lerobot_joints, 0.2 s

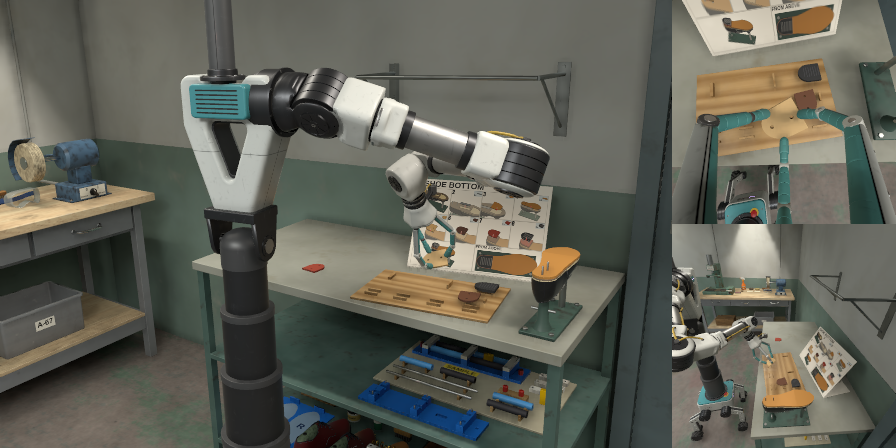R joints 38 68 -59 125 -144 73 8, 478 -281 951, 51 -9 -85, -56 -78 -26, 48, tips 0 -31 199, 25 15 199, -27 16 199. Torso joints 507. Base. Camera -1046 -797 1501, 85 45 -27, 46 -88 -3
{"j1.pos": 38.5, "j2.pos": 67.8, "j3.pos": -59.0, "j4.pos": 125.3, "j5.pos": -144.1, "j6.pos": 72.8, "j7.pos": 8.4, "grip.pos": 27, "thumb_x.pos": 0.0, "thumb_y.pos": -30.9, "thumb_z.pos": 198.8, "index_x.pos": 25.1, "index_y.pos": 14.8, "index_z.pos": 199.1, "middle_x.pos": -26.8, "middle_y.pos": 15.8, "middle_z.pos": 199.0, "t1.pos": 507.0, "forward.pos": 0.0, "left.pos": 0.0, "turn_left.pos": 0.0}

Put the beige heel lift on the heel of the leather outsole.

{"j1.pos": 39.2, "j2.pos": 73.0, "j3.pos": -59.9, "j4.pos": 128.3, "j5.pos": -146.7, "j6.pos": 72.4, "j7.pos": 0.2, "grip.pos": 19, "thumb_x.pos": 0.0, "thumb_y.pos": -20.5, "thumb_z.pos": 196.6, "index_x.pos": 10.3, "index_y.pos": 5.8, "index_z.pos": 194.9, "middle_x.pos": -13.3, "middle_y.pos": 7.8, "middle_z.pos": 195.3, "t1.pos": 507.0, "forward.pos": 0.0, "left.pos": 0.0, "turn_left.pos": 0.0}
